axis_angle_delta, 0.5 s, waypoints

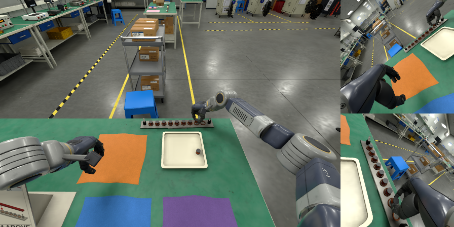R 680 -144 39, 0 1 -100, 79 62 1, 7, tips 15 30 124, 16 60 125, 7 45 63, -10 43 56, -22 42 51. L 357 241 173, 0 0 -100, -100 0 0, 42, tips 15 -18 125, 23 -75 125, 6 -75 125, -10 -40 66, -21 -39 60. Base. Head 0 43. Camera 116 1 611, 73 0 -68, 0 -100 0

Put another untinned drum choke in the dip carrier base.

right position: -0.1 -0.1 -0.9; gripper: 0.0; thumb: 0.1 0.8 -0.2; index: 0.1 -0.8 -0.2; middle: 0.0 -0.1 0.0; ring: 0.0 0.0 0.0; little: 0.1 -0.1 0.0
left position: 0.0 0.0 0.0; rotation: 0.80 -0.60 0.02 0.1; gripper: 4.2; thumb: 0.0 0.0 0.0; index: 0.0 0.0 0.0; middle: 0.0 0.0 0.0; ring: 0.0 0.0 0.0; little: 0.0 0.0 0.0
head: 0.1 0.0
